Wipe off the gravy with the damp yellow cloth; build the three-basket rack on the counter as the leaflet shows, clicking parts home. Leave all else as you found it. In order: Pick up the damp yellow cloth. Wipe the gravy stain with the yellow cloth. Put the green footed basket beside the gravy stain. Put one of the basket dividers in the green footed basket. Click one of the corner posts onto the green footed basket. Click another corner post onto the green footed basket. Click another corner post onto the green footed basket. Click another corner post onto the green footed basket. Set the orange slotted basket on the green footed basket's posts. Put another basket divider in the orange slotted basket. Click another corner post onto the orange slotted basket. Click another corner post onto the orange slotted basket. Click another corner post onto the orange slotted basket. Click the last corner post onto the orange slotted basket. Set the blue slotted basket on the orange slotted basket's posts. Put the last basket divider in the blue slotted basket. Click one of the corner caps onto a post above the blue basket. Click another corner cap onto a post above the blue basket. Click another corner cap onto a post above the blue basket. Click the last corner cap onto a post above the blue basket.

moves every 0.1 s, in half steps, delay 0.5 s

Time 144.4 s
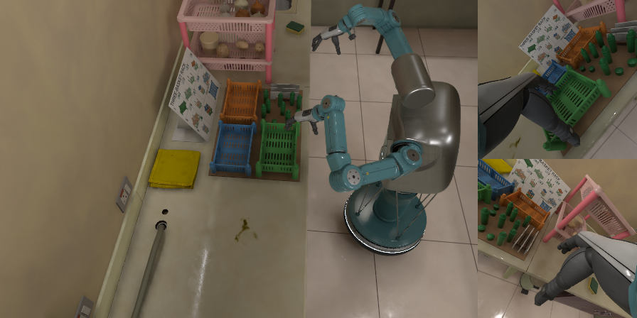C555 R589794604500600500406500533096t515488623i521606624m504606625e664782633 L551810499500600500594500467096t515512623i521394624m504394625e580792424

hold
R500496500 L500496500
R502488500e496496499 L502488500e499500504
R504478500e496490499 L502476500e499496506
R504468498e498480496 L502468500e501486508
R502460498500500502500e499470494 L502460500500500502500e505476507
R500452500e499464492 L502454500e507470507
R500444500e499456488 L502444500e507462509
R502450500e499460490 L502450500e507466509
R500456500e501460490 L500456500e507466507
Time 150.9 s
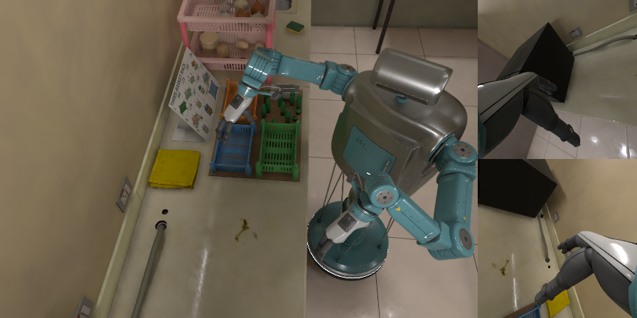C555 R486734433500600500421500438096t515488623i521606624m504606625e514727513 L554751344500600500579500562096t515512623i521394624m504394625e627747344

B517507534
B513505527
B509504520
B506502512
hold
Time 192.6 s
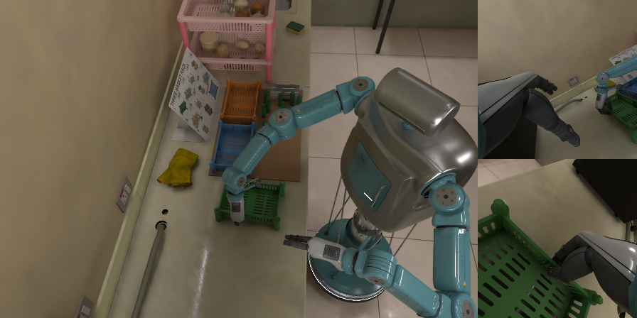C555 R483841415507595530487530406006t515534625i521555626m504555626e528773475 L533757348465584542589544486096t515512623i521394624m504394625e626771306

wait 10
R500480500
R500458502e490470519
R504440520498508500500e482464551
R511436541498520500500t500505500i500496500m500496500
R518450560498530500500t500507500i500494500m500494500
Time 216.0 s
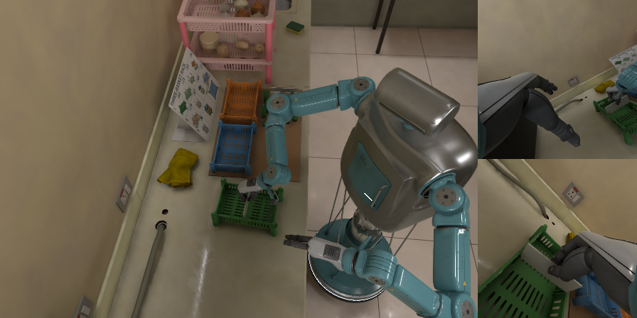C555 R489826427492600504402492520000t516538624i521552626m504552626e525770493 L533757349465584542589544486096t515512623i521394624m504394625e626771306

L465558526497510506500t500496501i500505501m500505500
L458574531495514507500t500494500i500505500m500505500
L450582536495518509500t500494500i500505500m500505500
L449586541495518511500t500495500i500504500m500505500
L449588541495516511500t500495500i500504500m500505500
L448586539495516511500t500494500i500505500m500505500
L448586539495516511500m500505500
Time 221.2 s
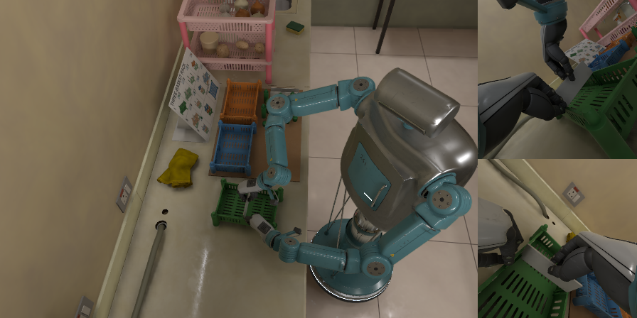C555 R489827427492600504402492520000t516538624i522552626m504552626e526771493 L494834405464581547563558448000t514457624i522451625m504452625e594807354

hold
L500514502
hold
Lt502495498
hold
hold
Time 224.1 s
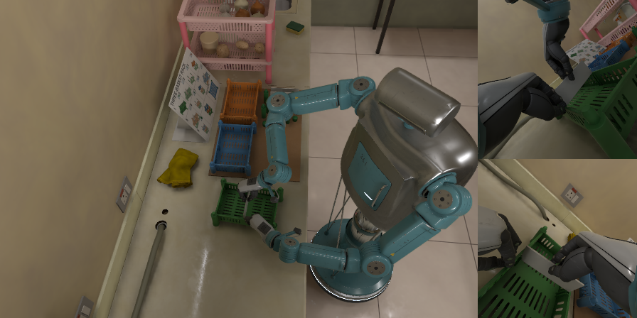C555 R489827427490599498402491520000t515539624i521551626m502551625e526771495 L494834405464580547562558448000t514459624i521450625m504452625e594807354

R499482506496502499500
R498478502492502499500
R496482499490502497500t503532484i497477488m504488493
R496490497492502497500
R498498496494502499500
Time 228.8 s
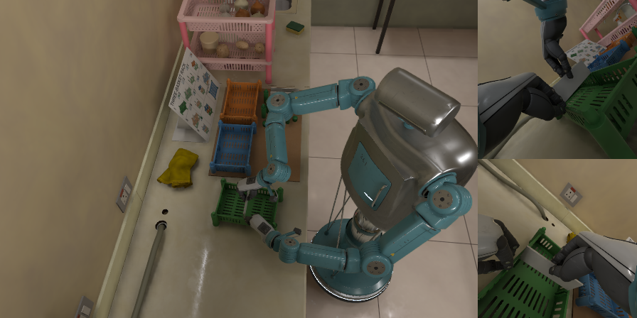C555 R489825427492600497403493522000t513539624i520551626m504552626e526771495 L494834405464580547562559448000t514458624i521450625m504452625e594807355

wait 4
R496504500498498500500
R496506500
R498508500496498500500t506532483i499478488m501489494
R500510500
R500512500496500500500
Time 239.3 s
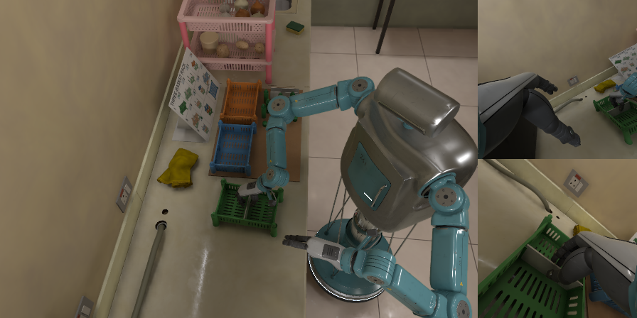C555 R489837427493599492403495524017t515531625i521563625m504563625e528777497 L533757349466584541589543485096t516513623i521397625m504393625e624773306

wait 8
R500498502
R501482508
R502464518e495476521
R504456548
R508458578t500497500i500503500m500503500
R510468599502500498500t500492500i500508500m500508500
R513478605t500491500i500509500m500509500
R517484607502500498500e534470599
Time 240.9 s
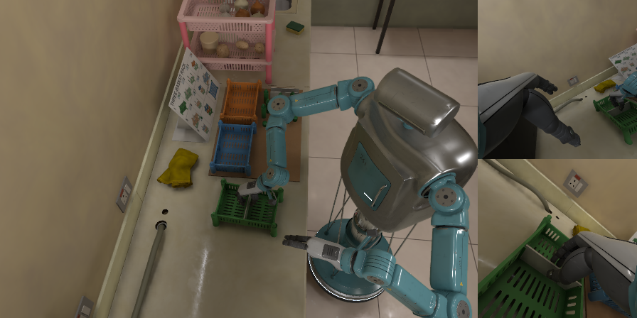C555 R490836428493599492403495524017t515531625i521563625m504563625e527776497 L533757348466584541589543485096t516513623i521396625m504393625e624773306

R519486606502498498500
R521490608504500498500
R523492608504500498500
R525492606
R527492605502500498500
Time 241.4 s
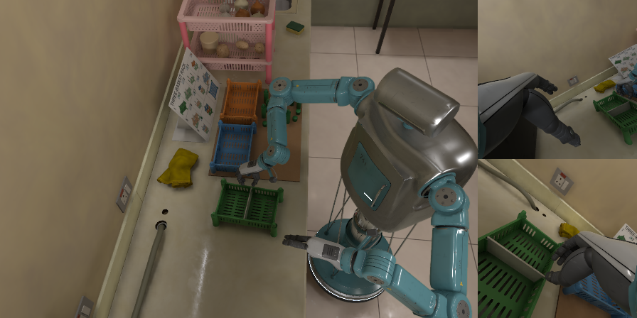C555 R492826448494600493403496524030t515525625i521569625m504569625e530769518 L533757349466584541589543485096t516513623i521396625m504393625e624773306

R531494607
R533496605502498498500
R535498605504498498500
R537498604
R541498602502500498500
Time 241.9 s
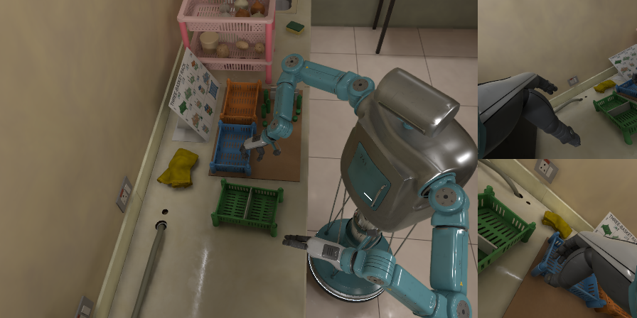C555 R497823477495600494403496524035t515522625i521572625m504572625e545762543 L533757349466584541589543485096t516513623i521396625m504393625e624773306

R543498602502500498500e607464531
R544498599
R546500599502500498500
R550500599
R552502598502500498500
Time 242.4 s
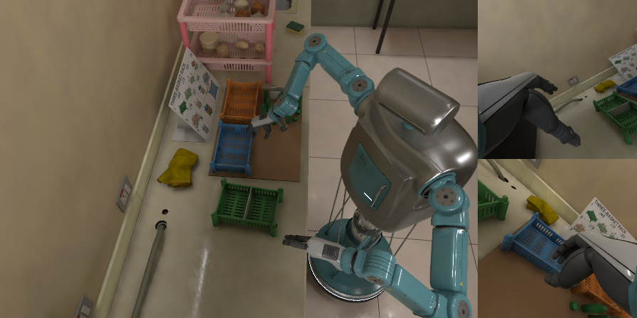C555 R506822505497600496403497522035t515522625i521572625m504572625e571753561 L533757349466584541589543485096t516513623i521396625m504393625e624773306

R554502596
R554504594502498498500
R555508590
R552512582502500500500
R540516560502500500500
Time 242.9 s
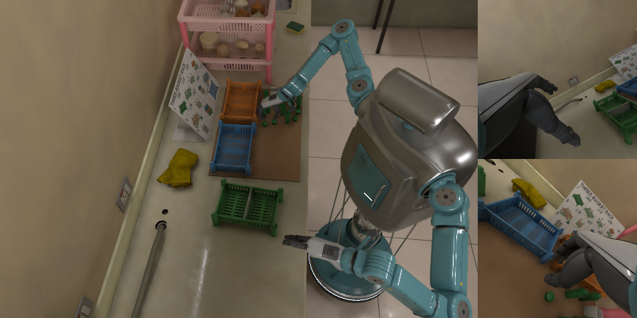C555 R519822532498600498402499522035t515522625i521572625m504572625e598743565 L533757349466584541589543485096t516513623i521396625m504393625e624773306

R524520535
R510514515
hold
hold
R500500500
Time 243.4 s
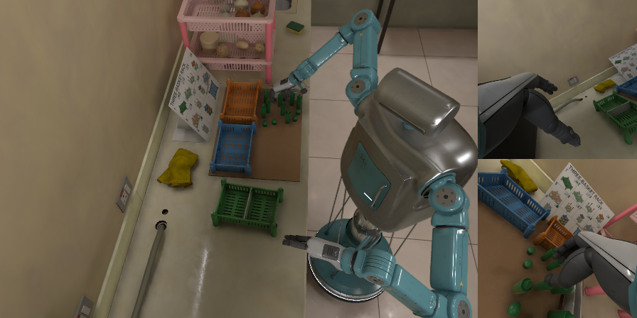C555 R533824556499600499402499521035t515522625i521572625m504572625e614731562 L533757349466584541589543485096t516513623i521396625m504393625e624773306

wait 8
R498518498502500500500
R496536499502500498500
R496546499
R498544500t500504500i500497500m500498500
R500538500t500506500i500495500m500496500
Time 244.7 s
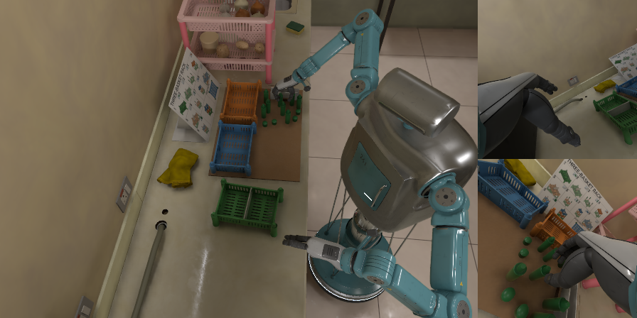C555 R536826561499600499402500521035t515522625i521572625m504572625e615731561 L533757349466584541589543485096t516513623i521396625m504393625e624773306

R500530500t500506500i500495500m500496500
R500516500t500505500i500495500m500496500
Rt500505500i500495500m500496500
R500500500t500505500i500495500m500496500
Rt500500499i500499500m500496501
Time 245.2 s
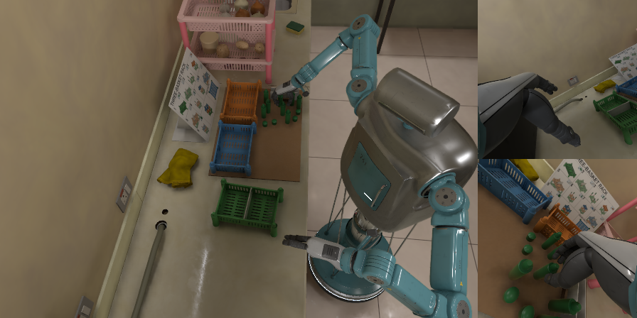C555 R536835561500600500402500521034t515522625i521572625m504572625e614739563 L533757349466584541589543485096t516513623i521396625m504393625e624773306

Rt500499499m500496500
Rt501507499i500496499m500500499
Rt502515497i499491498m500499499
Rt502517495i499490497m500498498
Rt501515496m500496499
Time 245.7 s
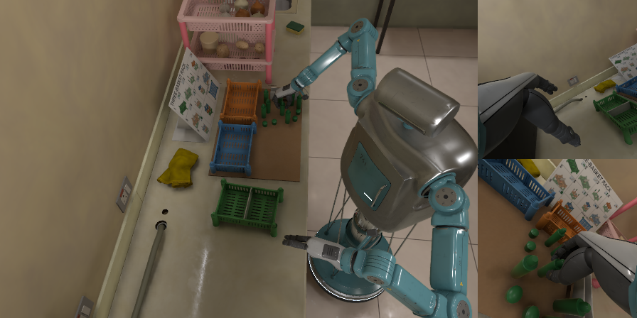C555 R536839560500600500402500521020t515530625i521565626m504565625e613743564 L533757349466584541589543485096t516513623i521396625m504393625e624773306

Ri499489497
Rm501495499
Rt501515495m501495498
Ri500488496
Rt502516495
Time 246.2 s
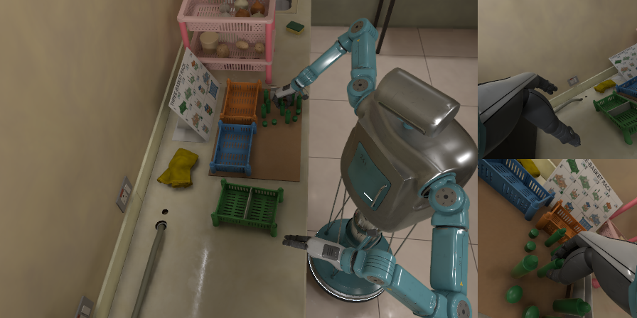C555 R536839560500600500402500521018t515531624i521564626m504565625e613743564 L533757349466584541589543485096t516513623i521396625m504393625e624773306

hold
R500498500t502517495
R500482500
R500460498t502518494i499488496m500495498
R495434491e509448489
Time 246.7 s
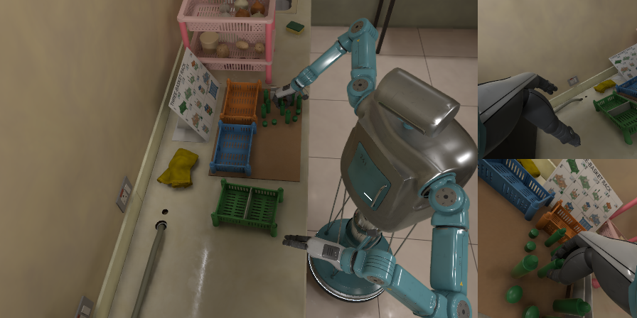C555 R536839560500600500402500521017t515531624i521564626m504564625e613743564 L533757349466584541589543485096t516513623i521396625m504393625e624773306

R489414479500498500500
R477414457500494500500
R464426434500492500500t502520493i499486495m500494497
R456444419500492500500
R451458411500492500500m500494498
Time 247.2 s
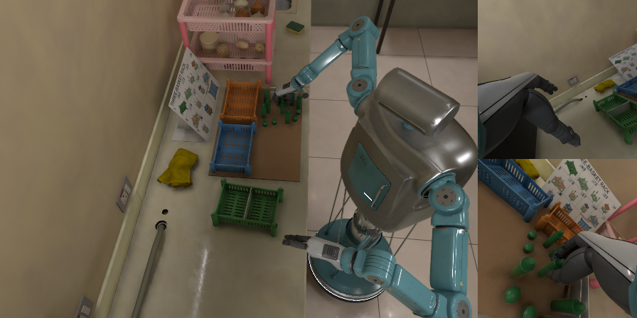C555 R536835560500600500402500521017t515531624i522563626m504564625e614739563 L533757349466584541589543485096t516513623i521396625m504393625e624773306

R449470410500490500500
R448476408500490500500
R448480406498490500500
R448484404498490502500
R446488404500490502500
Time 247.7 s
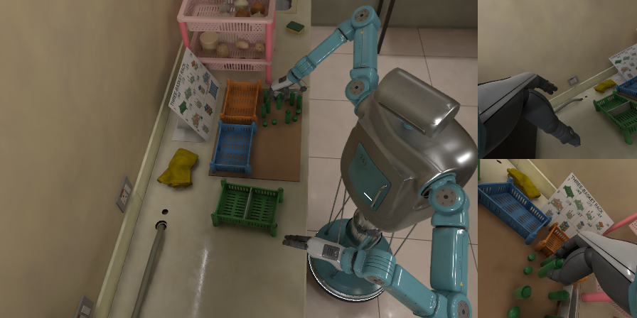C555 R529815547500600501401500516017t514531624i522563625m504564625e611727561 L533757348466584541589543485096t516513623i521396625m504393625e624773306

R446490404500490500500
R446490404500490500500
R446492404500490502500
R448494404500490502500
R448494404500490500500
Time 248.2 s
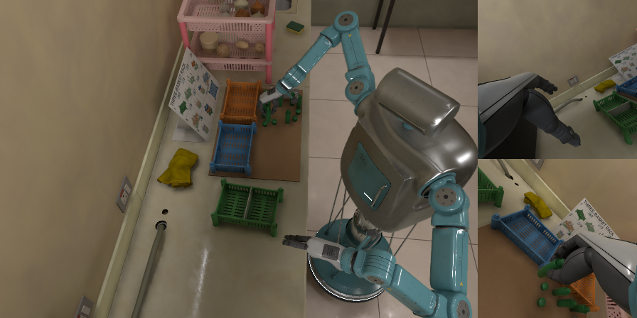C555 R515808522500600500400500508017t514532624i522563625m504564625e593735564 L533757349466584541589543485096t516513623i521396625m504393625e624773306

R448496402500488500500
R446498402500488500500e411550430
R446498402498490502500t504520493
R448498404498490502500
R450502403500490500500
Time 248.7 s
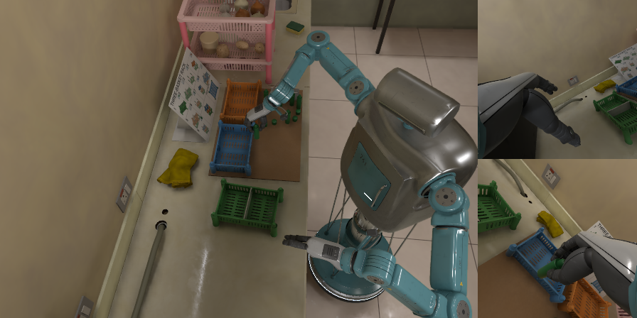C555 R501806497500600501400500499017t514532624i522563625m504564625e566753558 L533757349466584541589543485096t516513623i521396625m504393625e624773306

R448502404500490500500
R448502402500490502500
R446502404500490502500
R446504404498490502500
R446506404498490502500
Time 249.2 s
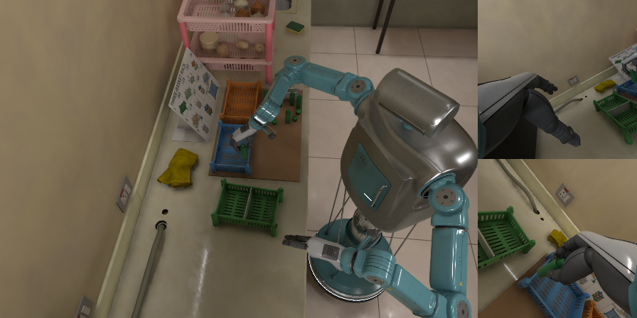C555 R487805471500600500401500489017t515532624i522563625m504564625e543766539 L533757349466584541589543485096t516513623i521396625m504393625e623773306

R448506404500490502500
R448508404500490502500e479486396
R448512408498490502500
R451514415498490502500t502519494
R462518436
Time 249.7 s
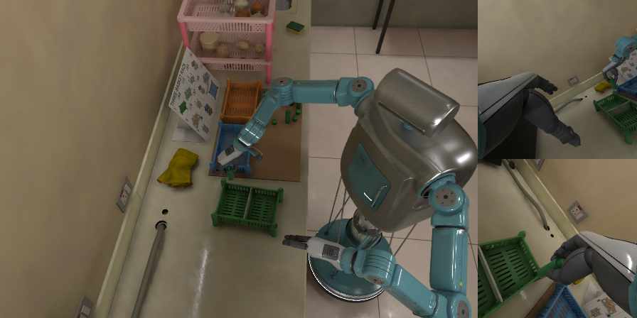C555 R473806445501600501402501480017t515532624i522563625m504564625e529771514 L533757349466584541589543485096t516513623i521396625m504393625e623773306

R475520459498496502500
R488514481
R495506495
hold
R498500502500500500500
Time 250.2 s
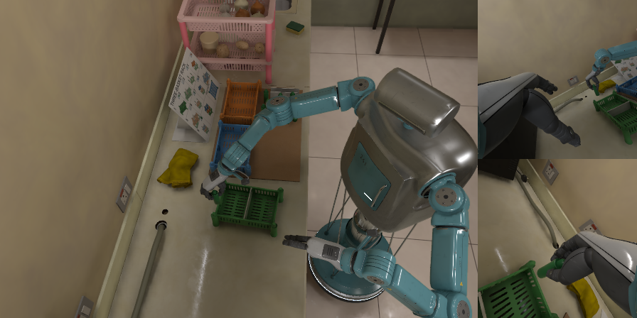C555 R459809420501600501404501471017t515531624i522563625m504564625e525768486 L533757349466584541589543485096t516513623i521396625m504393625e624773306

hold
hold
R500500500
hold
hold
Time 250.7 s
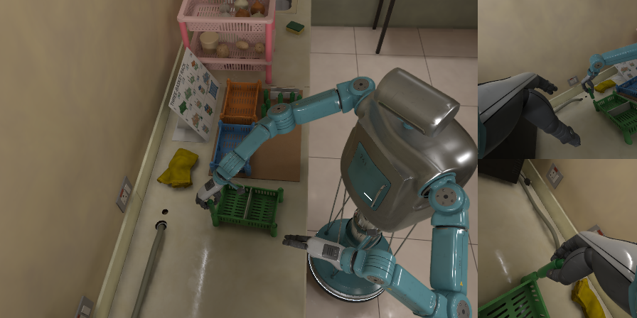C555 R456812415500600500405500469017t515531624i522563625m504564625e526768478 L533757349466584541589543485096t516513623i521396625m504393625e624773306

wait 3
R502508498t502523492i498484494m501493497
R504514498t503526490i498482493m501492496
R502520500i498481493
R500522500t503527490
R500526500m500492497
R500528500
R500530500
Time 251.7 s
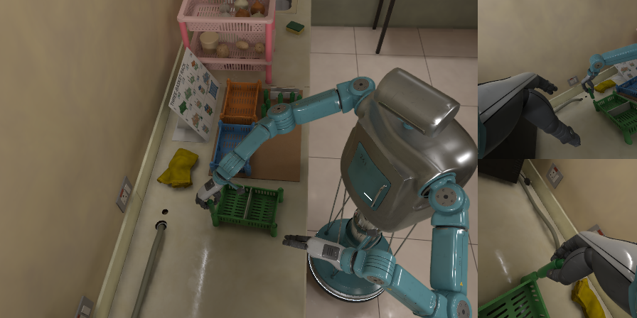C555 R456812415500600500405500469017t515531624i522563625m504564625e526768478 L533757349466584541589543485096t516513623i521396625m504393625e624773306

R502532502
R504530501
R504536503
R502536504
hold
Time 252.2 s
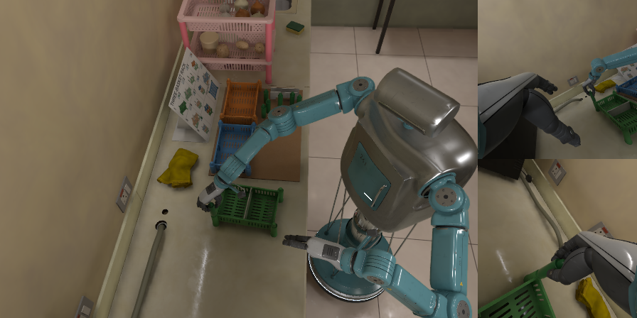C555 R456818414500600500405500469017t515532624i520563625m504564624e527771478 L533757349466584541589543485096t516513623i521396625m504393625e624773306

hold
hold
R500518502t502517495i500489497m500495499
R500504500t500503500i500498500m500499500
R500502498t500499500i500501500m500501500
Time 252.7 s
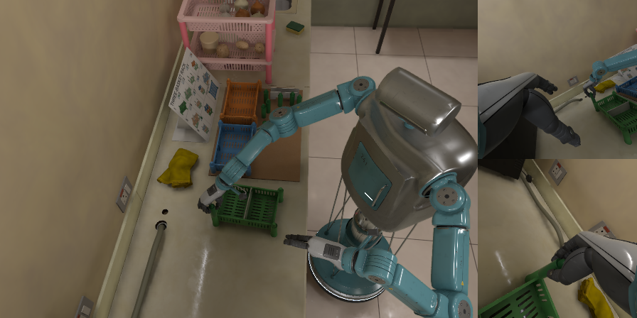C555 R457821414498600499405498469016t514532624i520563625m504563624e527773478 L533757349466584541589543485096t516513623i521396625m504393625e624773306

R500502498t500499500i500501500m500501500
Rt500499500i500502500m500502500
Rt500498500i500502500m500503500
Rt501492499i500507499m500508500
R500500500t501492499m501508500
Ri501505500m501505501
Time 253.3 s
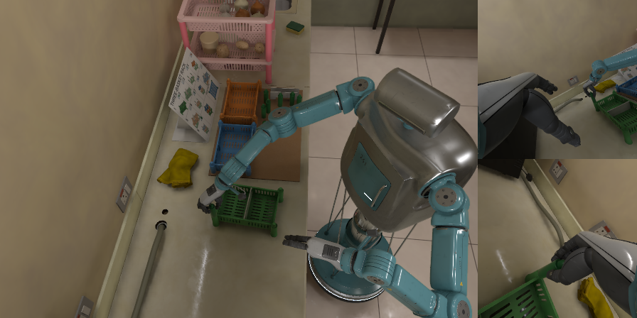C555 R456820414500600500405500469019t514530625i520564626m503564625e527773478 L533757348466584541589543485096t516513623i521396625m504393625e624773306

Rt501498500m501500500
Rm500499500
Rm500499500
hold
hold
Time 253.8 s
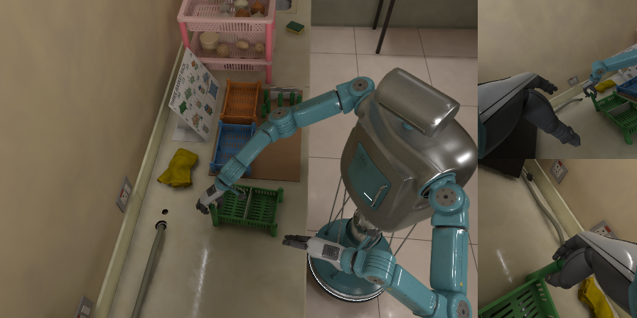C555 R457821414500600500405500469035t515522624i520571625m504573625e527773477 L533757349466584541589543485096t516513623i521396625m504393625e624773306

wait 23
R500480500
R502456504
R508432515e487470528
R514426535e486470550
R530442561
R543470585
R548490599
R551498601
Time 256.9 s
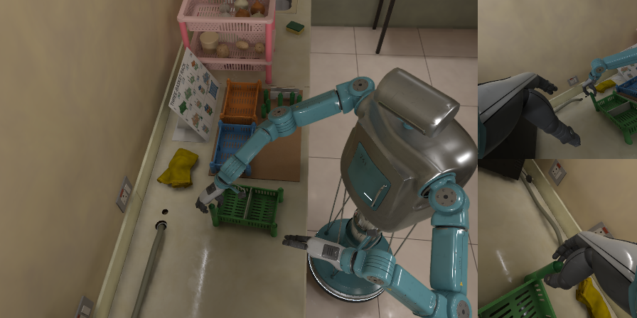C555 R457816414500600500405500469036t515521624i521572625m504572625e527771478 L533757348466584541589543485096t516513623i521396625m504393625e624773306

R553502600
R552506598
R554508598e543492604
R554510598
R556510598
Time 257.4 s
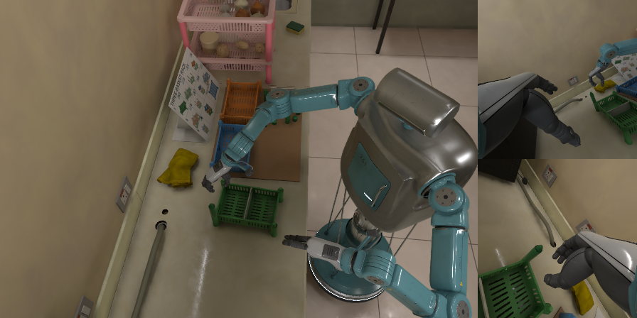C555 R465804431499600500405499469036t515521624i521572625m504572625e526769501 L533757349466584541589543485096t516513623i521396625m504393625e624773306

R556510596
R556510594
R558512594
R558512594
R560512593
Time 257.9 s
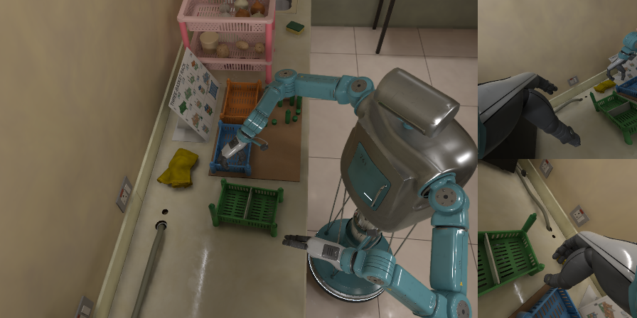C555 R479805457499600500405499469036t515521624i521572625m504572625e536769529 L533757349466584541589543485096t516513623i521396625m504393625e624773306

R560512591
R560514591
R562516591
R564516591e599428520
R564516591
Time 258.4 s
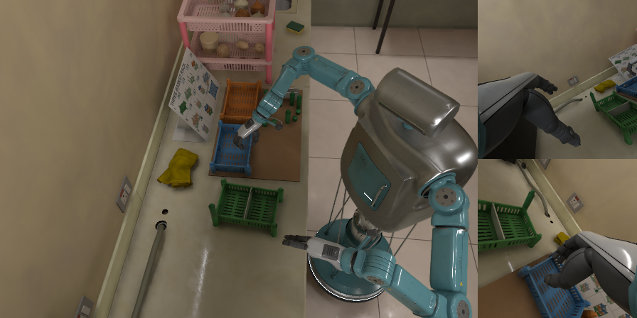C555 R494808483499600500405500469036t515521624i521572625m504572625e557760553 L533757349466584541589543485096t516513623i521396625m504393625e624773306

R562516591
R563518589
R565518587
R567522584
R565526585
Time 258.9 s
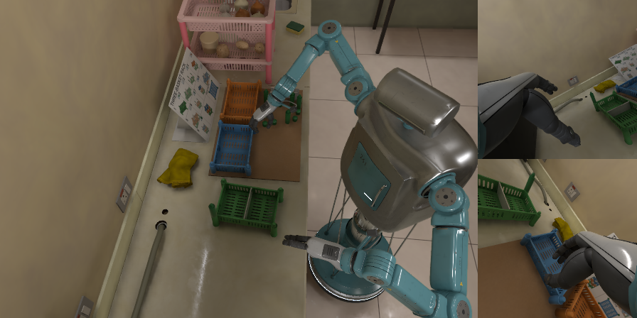C555 R511812507500600500405500469036t515521624i521572625m504572625e583740563 L533757349466584541589543485096t516513623i521396625m504393625e624773306

R562528581
R557530574
R541530553e470480490
R526528531
R512518513
